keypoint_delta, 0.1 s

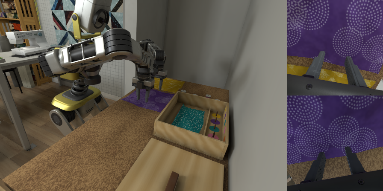R 13 401 767, 0 100 0, 88 0 -47, 43. L 104 401 942, 0 100 1, -88 0 47, 44. Base. Camera 1241, 2 44 90, 100 -5 0

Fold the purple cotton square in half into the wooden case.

R498515503501500500501500500 L499516503
